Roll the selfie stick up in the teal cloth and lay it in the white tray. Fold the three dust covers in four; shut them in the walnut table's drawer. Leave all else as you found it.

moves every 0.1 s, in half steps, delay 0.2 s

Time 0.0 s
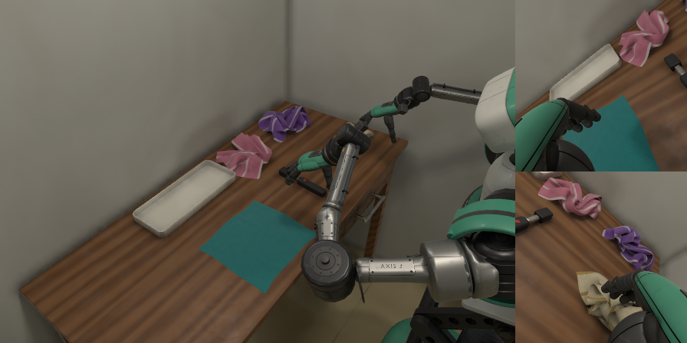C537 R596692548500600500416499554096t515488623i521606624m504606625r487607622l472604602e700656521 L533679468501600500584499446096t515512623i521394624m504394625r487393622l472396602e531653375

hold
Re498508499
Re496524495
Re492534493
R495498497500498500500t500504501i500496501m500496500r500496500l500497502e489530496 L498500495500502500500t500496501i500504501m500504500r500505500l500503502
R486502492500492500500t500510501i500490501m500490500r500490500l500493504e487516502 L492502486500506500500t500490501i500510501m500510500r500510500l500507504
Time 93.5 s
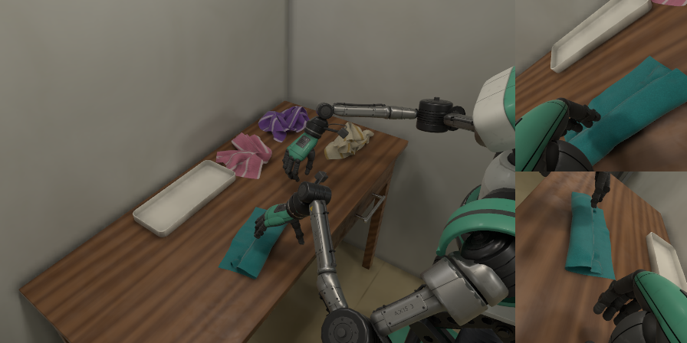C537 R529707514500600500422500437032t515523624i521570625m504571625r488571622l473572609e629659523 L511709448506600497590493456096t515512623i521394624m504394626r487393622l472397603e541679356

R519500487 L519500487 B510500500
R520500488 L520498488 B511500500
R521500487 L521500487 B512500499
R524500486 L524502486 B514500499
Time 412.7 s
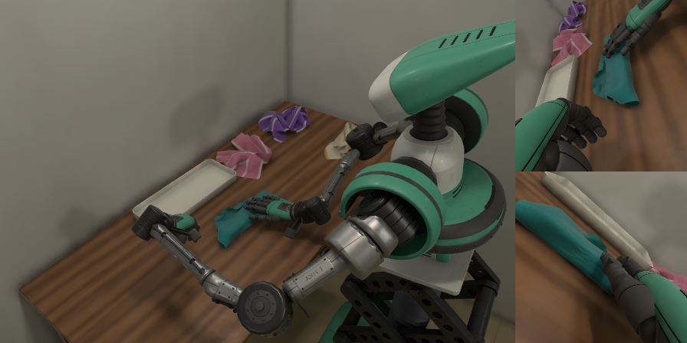C537 R502733479476595519423469556030t555604574i527643596m504653602r482645598l460623585e580685528 L447707437500600501468500405051t514486624i520421626m504420625r487420622l472418609e500667363

R488504509499500497500
R487502511
R485502510
R487504511i500499502
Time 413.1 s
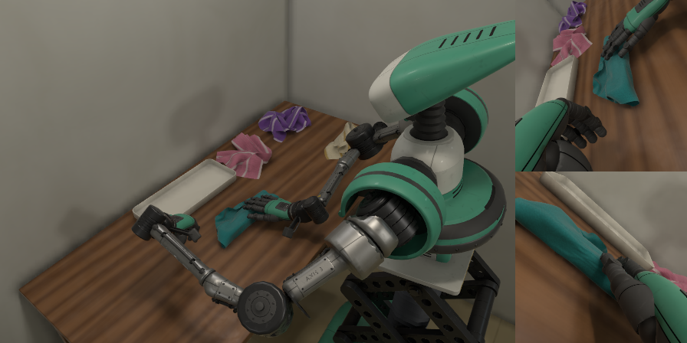C537 R501733481476595519423470556029t555604574i527642598m504653602r482645598l460623585e580684528 L447707437500600501468500405051t514486624i520421626m504420625r487420622l472418609e500667363

R488502509i500500501
R487502511
R485504510i501500500
R485504510i500499500
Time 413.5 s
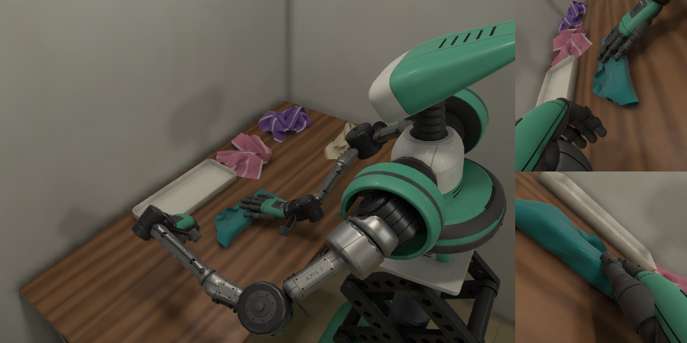C537 R498734483476595519423470556029t555604574i526642599m504653602r482645598l460623585e580684528 L447707437500600501468500405051t514486624i520421626m504420625r487420622l472418609e500667363

R487504511t499500501
R487504511
R487506511t500500501i500503495
R487506511t499500501i501504494
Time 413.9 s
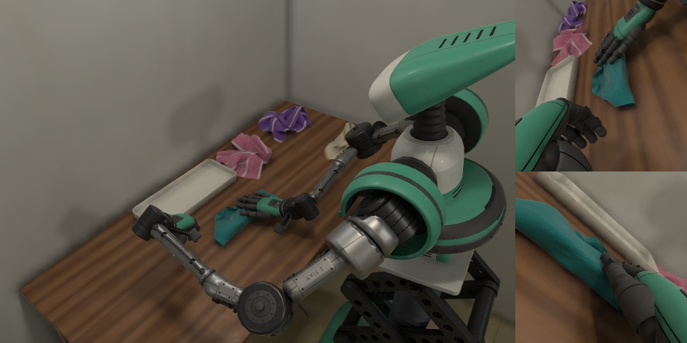C537 R495734485476595518423470556028t556604574i526640601m504653602r482645598l460623585e579684528 L447707437500600501468500405051t514486624i520421626m504420625r487420622l472418609e500667363

R487506511t500499501i501505493
R486504513t500499502i501503495
R487504511i500499500
R487506511i500499500
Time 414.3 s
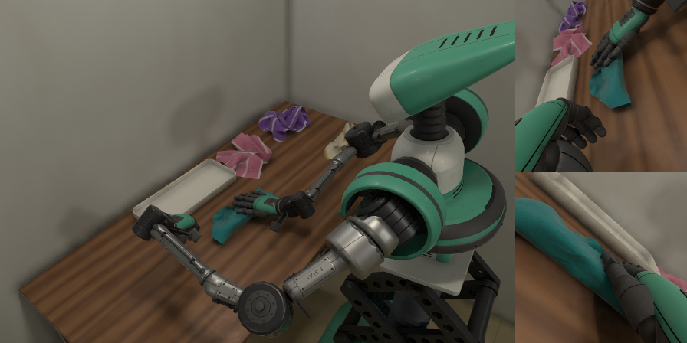C537 R492734487476595518423470556028t556605573i527641600m504653602r482645598l460623585e579683528 L447707437500600501468500405051t514486624i520421626m504420625r487420622l472418609e500667363

R487506511t499499503i500499500
R487506511t500498503i500505494
R486506513t501498503
R486508513t500499502
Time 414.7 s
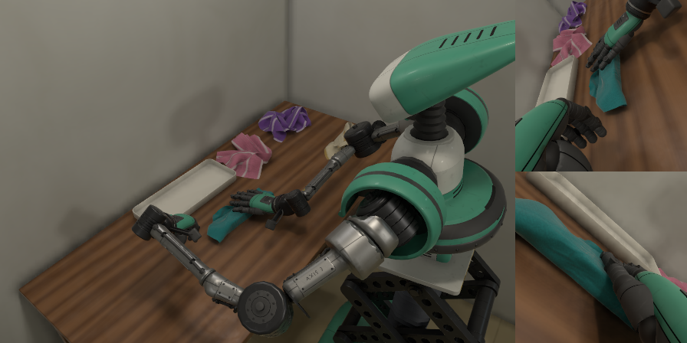C537 R489734489476595518423470556027t556604573i526638603m504653602r482645598l460623585e578683528 L447707437499600501468500405051t514486624i520421626m504420625r487420622l472418609e500667363

R486508513t500499502
R487506511i500499500
R493506508t500498503
Ri501503496
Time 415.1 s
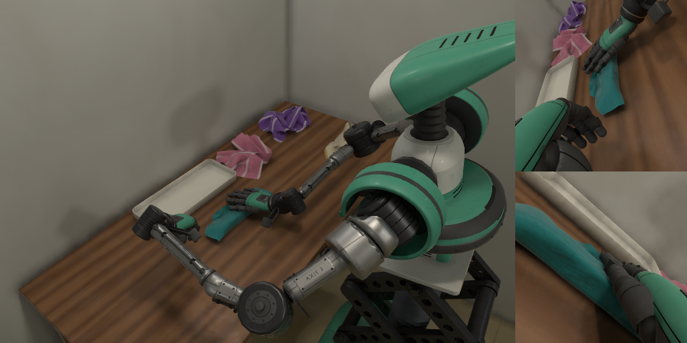C537 R486734491475595518423469556029t557604574i526641600m504653602r482645598l460623585e578682528 L447707437499600501468500405051t514486624i520421626m504420625r487420622l472418609e500667363

Rt499499502i501505494
Rt499500502
hold
hold
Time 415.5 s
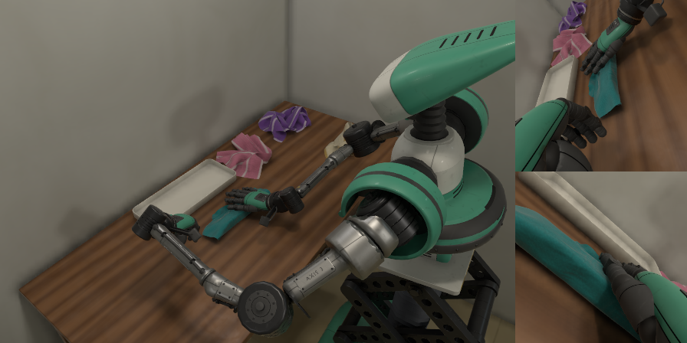C537 R485734492476595518423470556029t556603575i526640601m504653602r482645598l460623585e578682528 L447707437499600501468500405051t514486624i520421626m504420625r487420622l472418609e500667363

Rt498500502
Rt500499501i500499500
R501500503t498500501i500503496
R502488501t496500502
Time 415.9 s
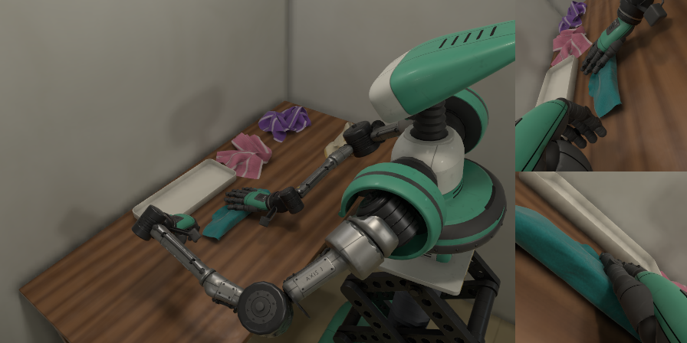C537 R485734492476595518423470556029t556604575i526641601m504653602r482645598l460623585e578682528 L447707437500600501468500405051t514486624i520421626m504420625r487420622l472418609e500667363

R505474498
R512462495499500497500t501500499
R525462493499498497500i500499500
R536468488497496496500i501503496e512488523
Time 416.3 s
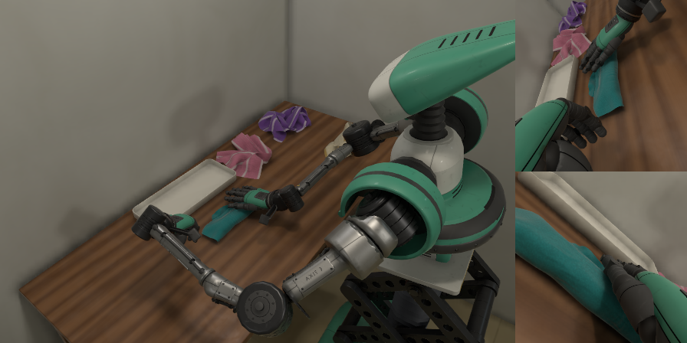C537 R485732492477595518423470556029t553604576i526641601m504653602r482645598l460623585e577681528 L447707437500600501468500405051t514486624i520421626m504420625r487420622l472418609e500667363

R542476487496494495500
R537484487496494495500
R528490491
R515494494499498497500i500503496
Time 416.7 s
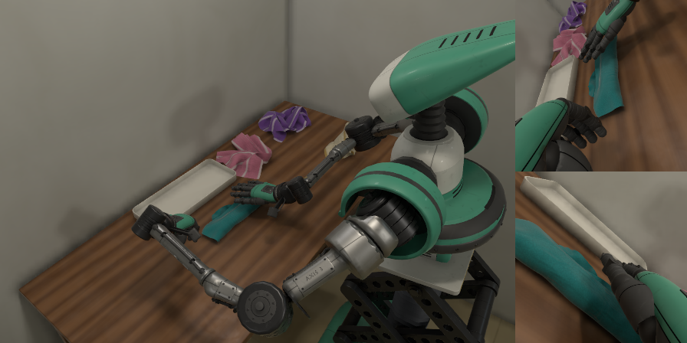C537 R492725490478596516420473554028t555604575i527640601m504653602r482645598l460623585e580679532 L447707437500600501468500405051t514486624i520421626m504420625r487420622l472418609e500667363

R506498497i500499500
R503498499i500503496
hold
hold
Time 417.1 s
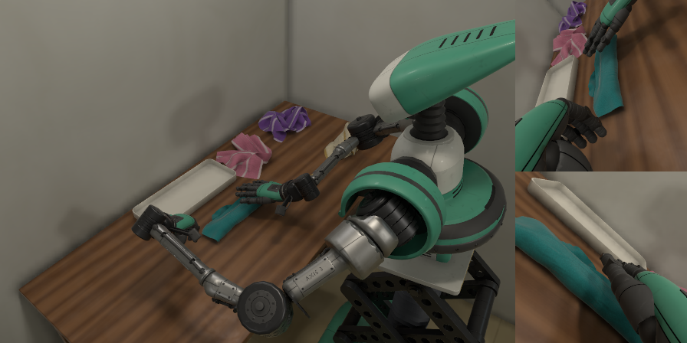C537 R496723488480597515419475553028t555604575i527640601m504653602r482645598l460623585e582679534 L447707437500600501468500405051t514486624i520421626m504420625r487420622l472418609e500667363

R497500501
R490504501501502503500i500499500
R479506500503502504500i500503496
R468510500506504506500
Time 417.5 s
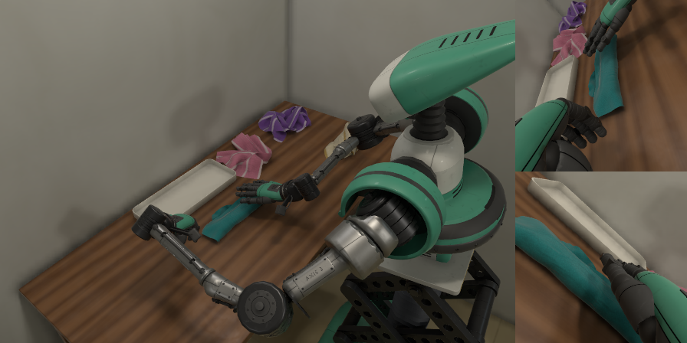C537 R496723488480597514419475553029t555604575i526641600m504653602r482645598l460623585e582679534 L447707437500600501468500405051t514486624i520421626m504420625r487420622l472418609e500667363

R459512500507504508500
R456516501506504510500
R457518503504504509500i500499500e477500476
R464520503503504506500i501502497
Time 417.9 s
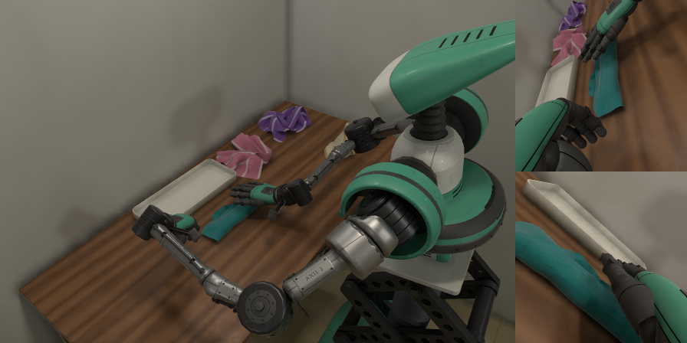C537 R489725489476595518421470554029t555604575i526641600m504653602r482645598l460623585e578680530 L447707437500600501468500405051t514486624i520421626m504420625r487420622l472418609e500667363

R475520504i501503496
R487516502
R495508502
hold
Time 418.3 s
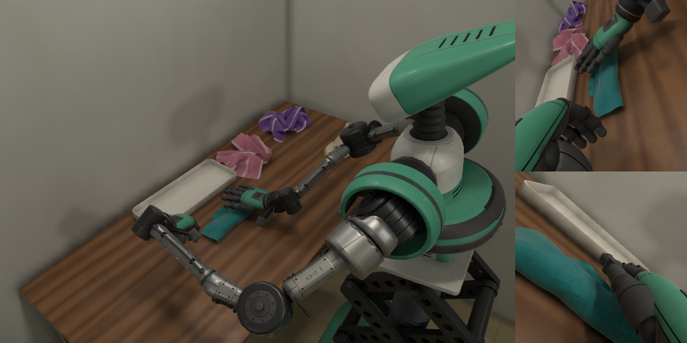C537 R481730489473594521424466555028t555604575i527640602m504653602r482645598l460623585e574681525 L447707437500600501468500405051t514486624i520421626m504420625r487420622l472418609e500667363

Ri500503496
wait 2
R502502501
R502506501
R500508500
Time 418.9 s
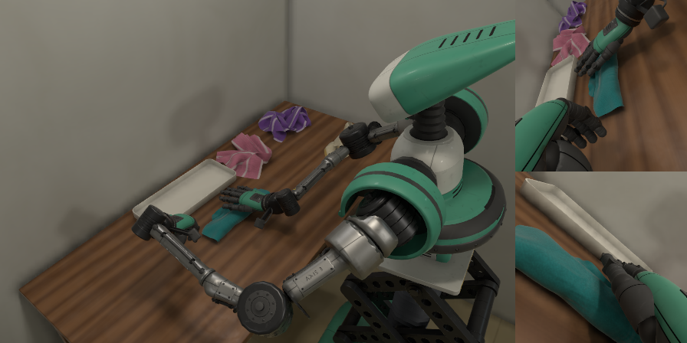C537 R481731490473594521424465555028t555604575i526640601m504653602r482645598l460623585e574681524 L447707437500600501469500405051t514486624i520421626m504420625r487420622l472418609e500667363

R500510500
R500510500
R500510500
R500510500
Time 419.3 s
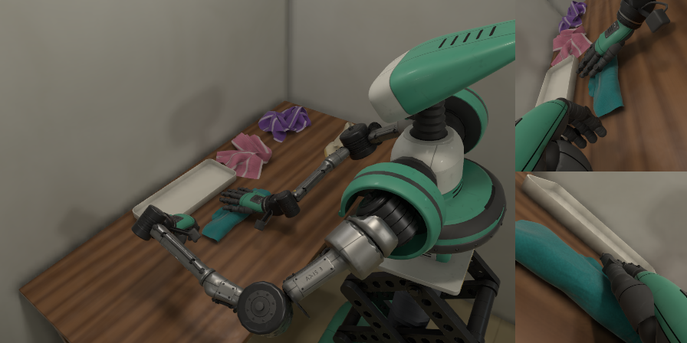C537 R481733490473594521424465555028t555604575i526640601m504653602r482645598l460623585e574682524 L447707437500600501468500405051t514486624i520421626m504420625r487420622l472418609e500667363

R500510500
R501510498
R500498500
hold
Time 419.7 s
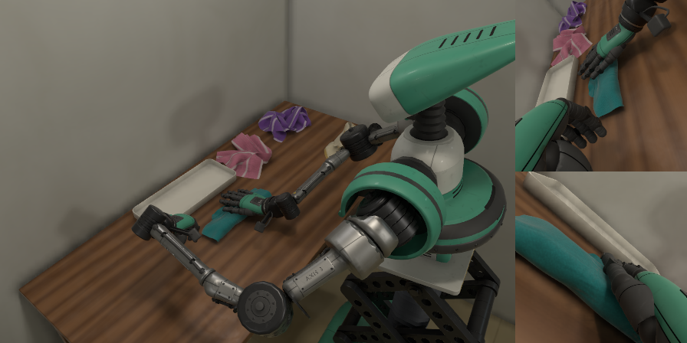C537 R481735490472594521425465555028t555604574i526640601m504653602r482645598l460623585e575683523 L447707437500600501468500405051t514486624i520421626m504420625r487420622l472418609e500667363

hold
hold
R503500499t501500500
hold
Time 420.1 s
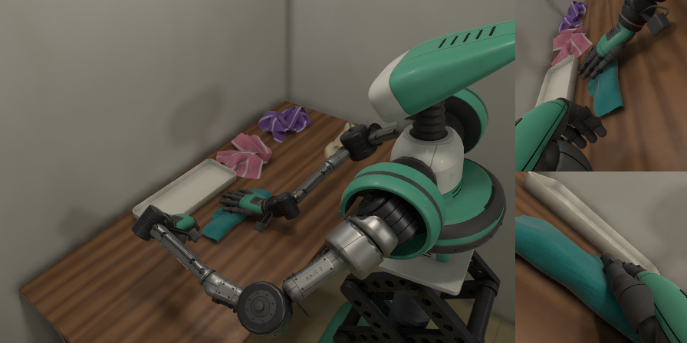C537 R480735490472594521424465555028t555604574i526640601m504653602r482645598l460623585e575683523 L447707437500600501468500405051t514486624i520421626m504420625r487420622l472418609e500667363

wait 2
R500502500t501500500
hold
R504502497t501499501
R508502493t500500501
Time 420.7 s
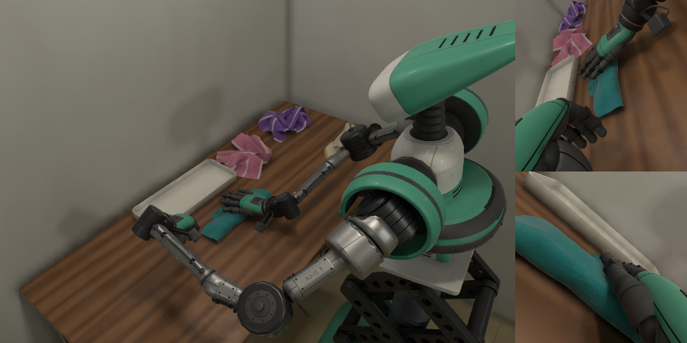C537 R481735490473594521424465555028t557604574i526640601m504653602r482645598l460623585e575683523 L447707437500600501468500405051t514486624i520421626m504420625r487420622l472418609e500667363

R512502491t499500501
R515502490t500499501
R517502491t499499501
R517502491t500499501
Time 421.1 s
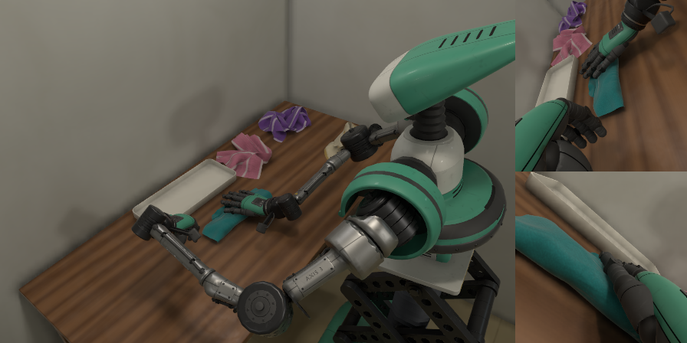C537 R482735488472594521425465555028t557604574i526640601m504653602r482645598l460623585e576684523 L447707437500600501468500405051t514486624i520421626m504420625r487420622l472418609e500667363

R515502490t499500501
R516502488
R518502489
R517502491t500499502
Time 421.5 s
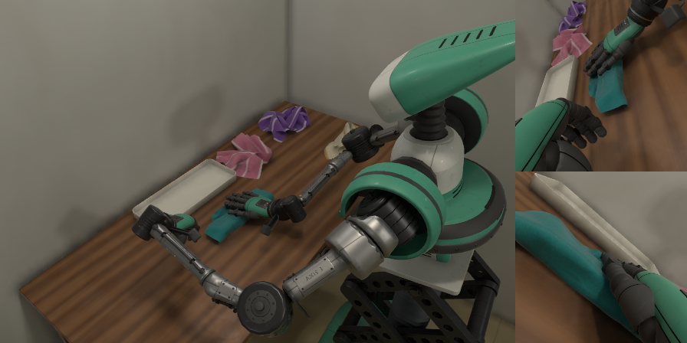C537 R485735486472594521425465556028t556604574i526641601m504653602r482645598l460623585e576684523 L447707437500600501468500405051t514486624i520421626m504420625r487420622l472418609e500667363

R515502490
R516502488
R518502489
R518502489
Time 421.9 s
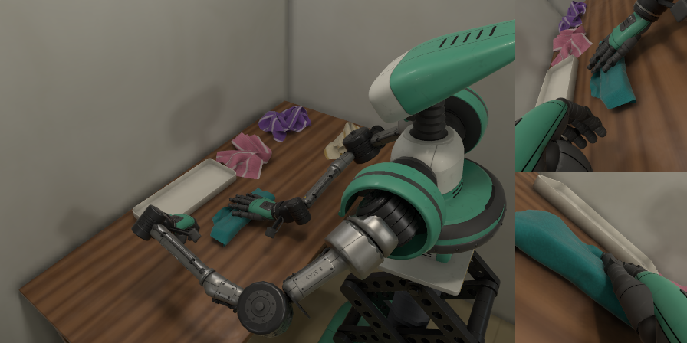C537 R488735484472594521425465556028t555604574i526641601m504653602r482645598l460623585e577685523 L447707437500600501468500405051t514486624i520421626m504420625r487420622l472418609e500667363

R515502490t501499502
R515502490
R516502488t502498502i500499500
R518502489t499499501i500503496
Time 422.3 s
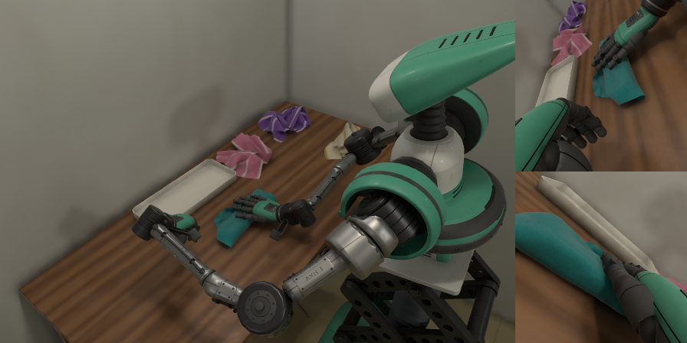C537 R492734482472594521425465556028t555604574i526641601m504653602r482645598l460623585e578686523 L447707437500600501468500405051t514486624i520421626m504420625r487420622l472418609e500667363

R518502489t501499501i500504494
R516502488i501505493
R516500488i501504493
R516502488i501501496
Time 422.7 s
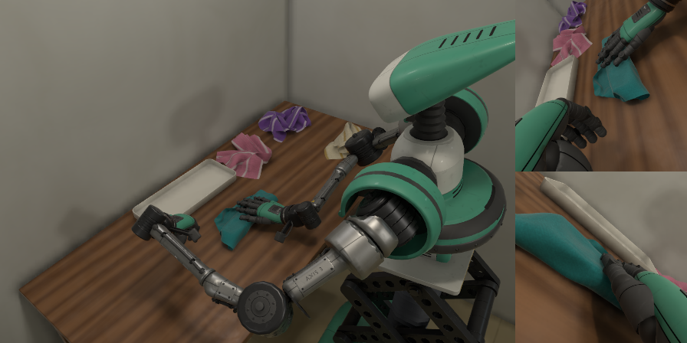C537 R495734479472594521425465556029t554604575i526641600m504653602r482645598l460623585e579687523 L447707437500600501468500405051t514486624i520421626m504420625r487420622l472418609e500667363

R515502490t501499500i500501496
R515500490i500501497
R516500488i500500501r500499500
R516502488i500500502
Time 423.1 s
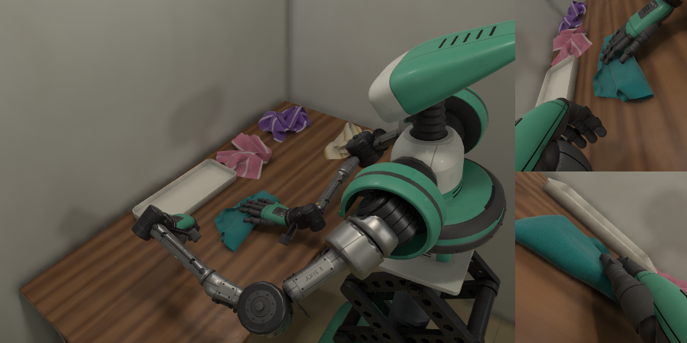C537 R498734477472594521425465555030t556603575i527643595m504653602r482646597l460623585e580689522 L447707437500600501468500405051t514486624i520421626m504420625r487420622l472418609e500667363

R516502488
R515500490t500501500i500499501
R512498491500500500500
R507500495t499501500
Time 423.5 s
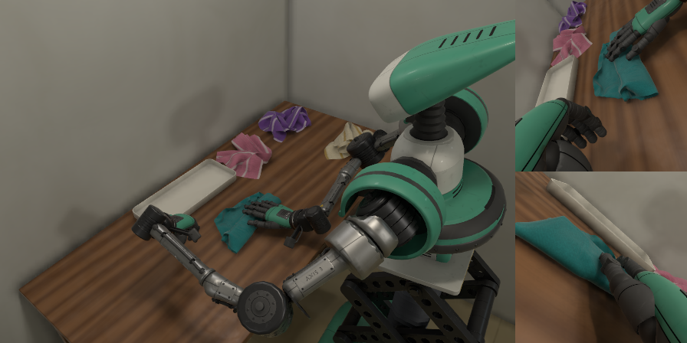C537 R502734474472594522424465555032t557603575i527645596m504654602r482645596l460623585e581690521 L447707437500600501468500405051t514486624i520421626m504420625r487420622l472418609e500667363

Rt499501500i500499501
hold
Rt501500500
Rt500500499i500499502
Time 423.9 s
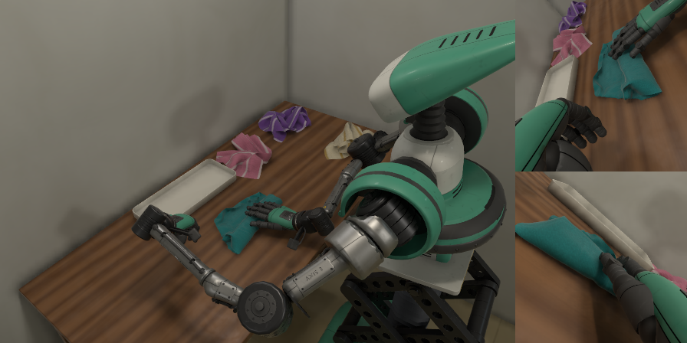C537 R503734474472594522424465555030t556604575i527644596m504653602r482645597l460623585e581690521 L447707437500600501468500405051t514486624i520421626m504420625r487420622l472418609e500667363

R500494500r501500501
R500482500t499500500
R499468502500498500500t498501500r500500501
R495456504499492497500i500500499
R489452508498486492500e492474526
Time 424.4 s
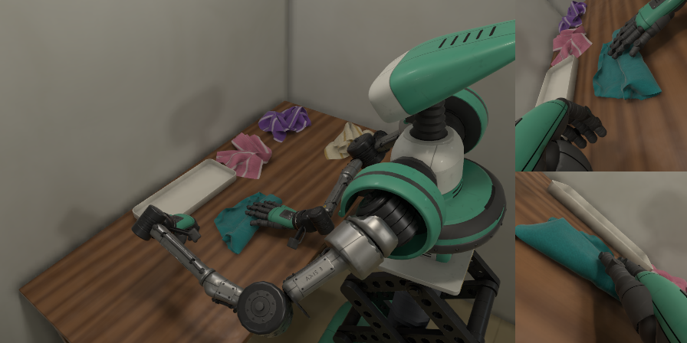C537 R503733473472594522424465555030t557603574i527643598m504653602r483645597l460623585e581690521 L447707437500600501468500405051t514486624i520421626m504420625r487420622l472418609e500667363

R482458515495480488500e495468534
R479466518493476487500i500501499
R476470519494474485500
R475470520494472485500
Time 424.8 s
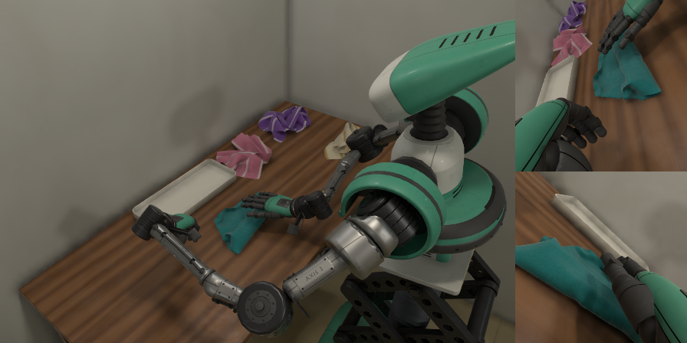C537 R501723475475595517418470548029t555604574i527643597m504653602r482645598l460623585e580685527 L447707437500600501468500405051t514486624i520421626m504420625r487420622l472418609e501667363

R475470520494470485500
R475472520494470485500
R476472519493472484500
R477472517492474486500e496464523
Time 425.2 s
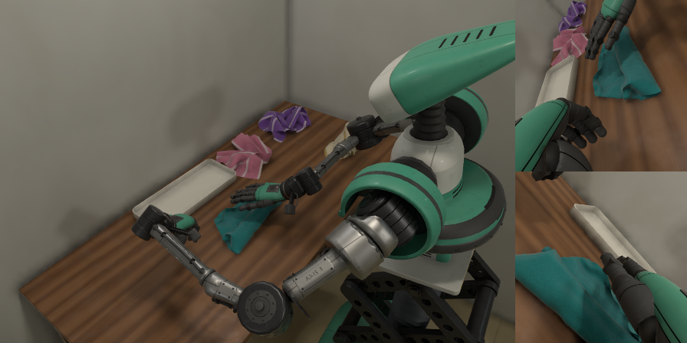C537 R496717479483598509406481530029t555604574i527644596m504653602r482645598l460623585e581679534 L447707437500600501468500405051t514486624i520421626m504420625r487420622l472418609e500667363

R480476516495476488500
R483480514496482491500
R489488508496490495500
R496494503498494499500
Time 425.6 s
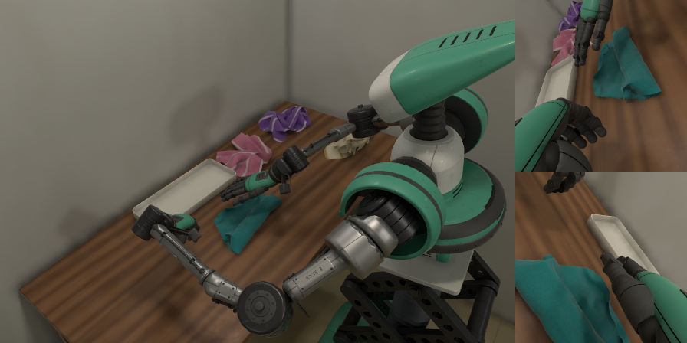C537 R491711483493600502401493509029t555604574i527644596m504653602r482645598l460623585e580670539 L447707437500600501468500405051t514486624i520421626m504420625r487420622l472418609e501667363

R499498502500498500500
hold
hold
hold
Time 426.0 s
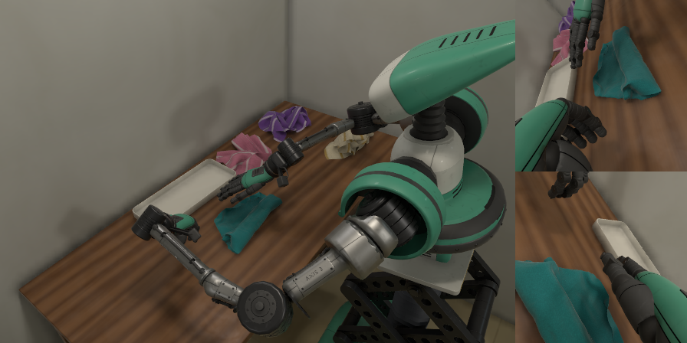C537 R490710484495600500400495505029t555604574i527644596m504653602r482645598l460623585e580670540 L447707437500600501468500405051t514486624i520421626m504420625r487420622l472418609e500667363

Rt506496502i499497503m500497503
Rt521476515i495488513m499473518r501486512l501497503
Rt519447533i491478519m499420517r503440522l503475516
Rt493421545i490470521m501399480r506404495l513434511
Rt448410536i493478513m503426455r506417459l518423478
Rt443435518i497483508m502470460r505457452l512446460
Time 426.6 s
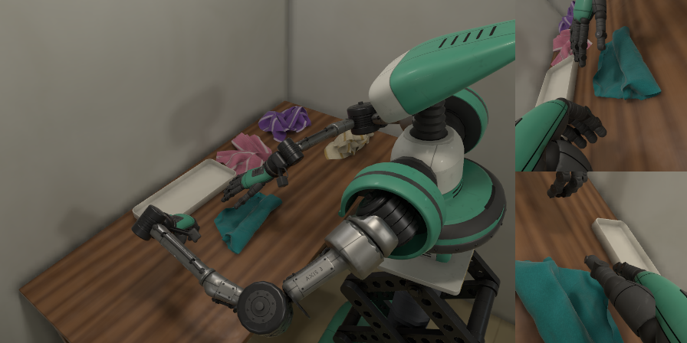C537 R490710484495600500400495505027t576570597i520627612m503596625r484605620l462607597e580670540 L447707437500600501468500405051t514486624i520421626m504420625r487420622l472418609e500667363

Rt463464502l508483466
Rt488484497m500498493l504499486
Rt493494498m500500495r500500494l502500495
Rt494497499
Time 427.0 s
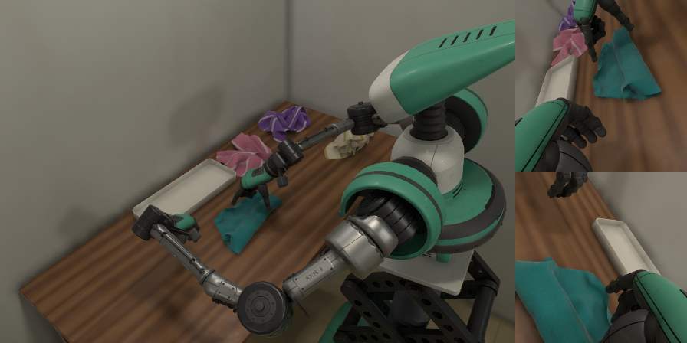C537 R490710483495600500400495505066t522494625i515607623m506544579r490540573l477539565e580670540 L447707437500600501468500405051t514486624i520421626m504420625r487420622l472418609e500667363

Rr500500498l500500499
Rr500500498
Rr500500499 Lt500502501i500497501m500504499r500501499
Lt500509501i498488501m501520489r500511496l501505500
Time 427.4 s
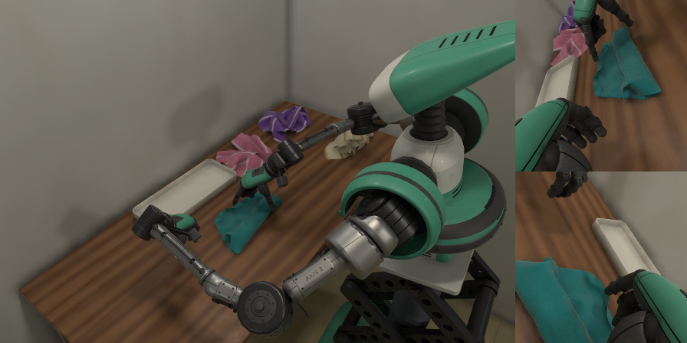C537 R490710484495600500400495505072t515488623i515605624m506544574r490540567l479539560e580670540 L447707437500600501468500405051t514486624i520421626m504420625r487420622l472418609e500667363

Lt500518501i496480500m501533470r501531480l503523494
Lt501522498i496479497m502530461r502536460l506539476
Lt501517498i497486497m501514466r503525451l505536456
Lm501504482l503518461
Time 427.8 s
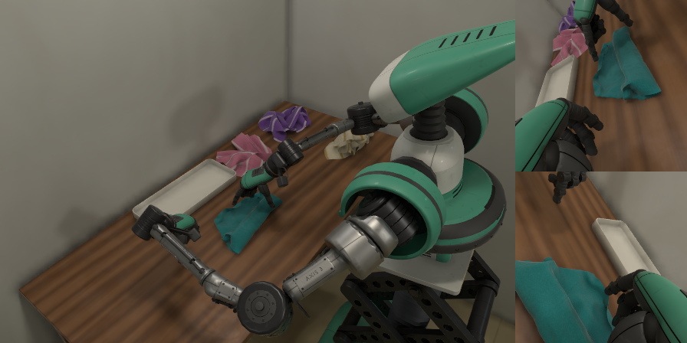C537 R490710484495600500400495505072t515488623i515605624m506544574r490540566l478539560e580670540 L447707437500600501468500405059t514500626i518403627m505448604r488443609l474435606e500667363

Lm501502492l500503476
Lm500500494r500500496l500499492
Lm500500496l500499497
Ll501500498
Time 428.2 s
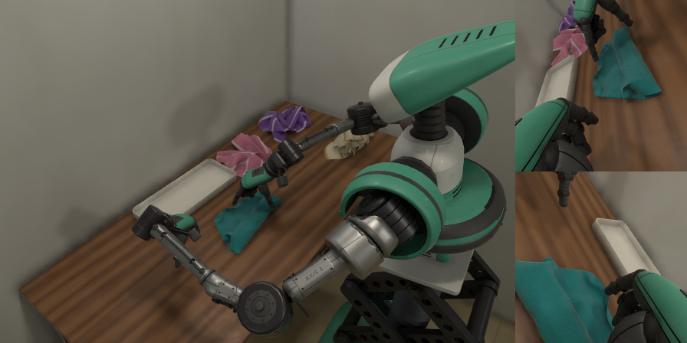C537 R490710484495600500400495505072t515488623i515605624m506544574r490540566l478539560e580670540 L447707437500600501469500405071t515512623i516396624m506457578r490460567l478461562e500667363

hold
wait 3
R499500502500494500500t500501500i500496501 L499500502t499496501i499501500
R496500503500486500500t500506502i500487502 L500500504500502500500t499487502i499507501
R491502504501478498500t500512501i500483501 L498500508t500483502i500511501
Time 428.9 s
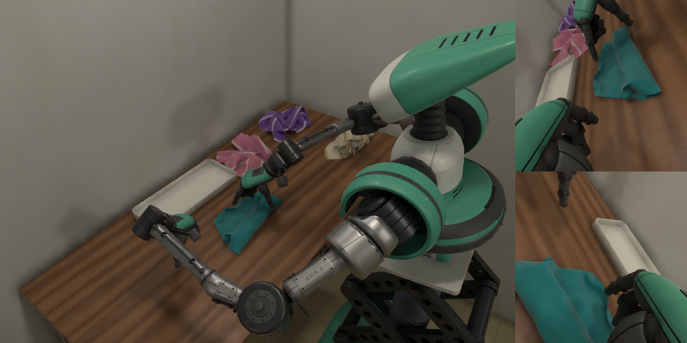C537 R490710483495600500400495505072t515488623i515605624m506544574r490540566l478539560e580670540 L447707437500600501469500405071t515512623i516396624m506457575r490460566l479461559e500667363

R491504504501474498500t500515501i500486501 L497500510500502500500t500486501i500509500
R491504504499470497500i500488500 L497500510500504500500t500489500i500506499
R489504503499468497500t500510499i500488500 L496502511t500489500i500507499
R488504505501468498500t500511500i500489500 L495502513500504500500t500488500i500510500
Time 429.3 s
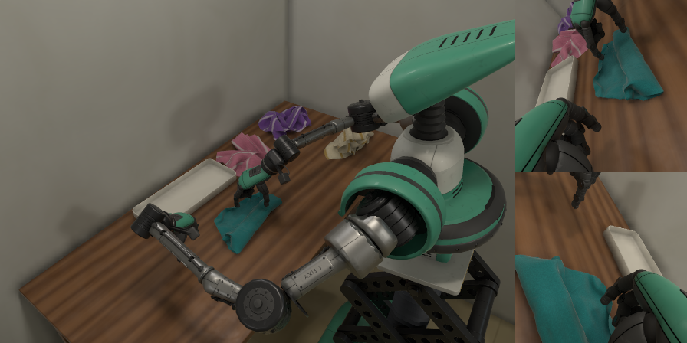C537 R488711484496600500401496488049t516502625i515587625m506544574r490540566l478539560e580669541 L446707439500600501467501406048t515495625i515409626m506457575r490460566l479461559e500667365

R489504503501466498500t500512500i500495500 L495502513500504500500t500490500i500511500
R489504503499466497500t500512500i500496500 L496502516500504500500t500493500i500512500
R488502505498468499500t500504500i500493499m500500499r500500499l501500499 L496504516499506502500t500499499i500503499m500500499
R490502506500468500500t500498500i500498500m501500500l501500500 L495502518t501490498i501511498m500500497r500500498l500499498
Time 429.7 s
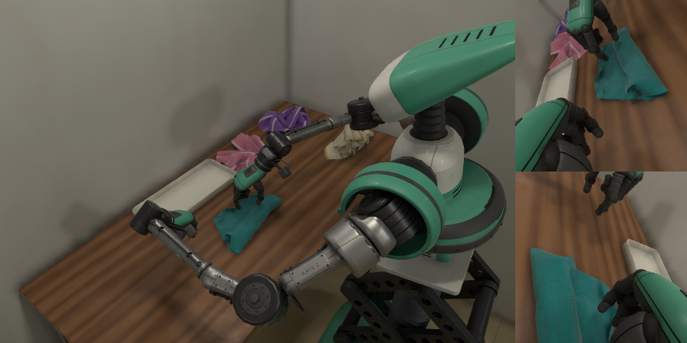C537 R485712485498600500407498463031t515514624i515576626m506544574r490540566l478539560e580667541 L445708441500600501464501407029t515482625i515420626m506457575r490460566l479461559e498668369

R490504506501468498500t500502500i500499500e485488494 L494502515500504500500t500499500i500502500m500499500r500500501l500499500
R489504503501468498500t500508499i500494499m500500499l500500499 L494502515500504500500t501494499i501509499m500500499r500500499l500500499
R489504503501468498500t500502500i500501500m499500500l500501500 L494502515500504500500t499503501i499498501m500500502r500500501l500500501
R491508504501470498500t500501500i500502500 L496502511500504500500t500503500m500500501
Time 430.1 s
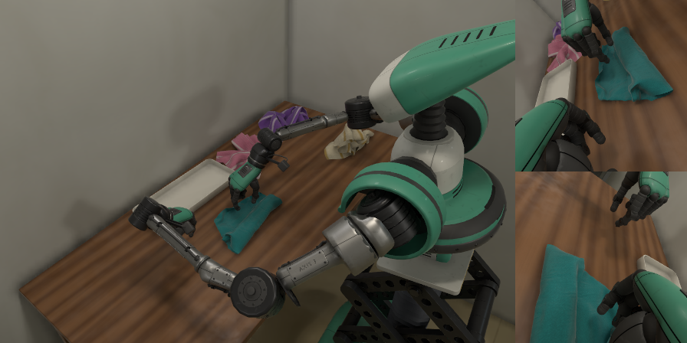C537 R483713486499600500418499442026t515518624i515573625m507544574r490540566l479539560e577665540 L444709445500600500461500408020t515477624i516428625m506456573r490460566l479460559e497668374

R492514502501474498500m500500501l500500501 L497500510500504500500
R495522502501482498500 L498500508
R497528501500490500500 L499500506500502500500
R499530502 L500500504
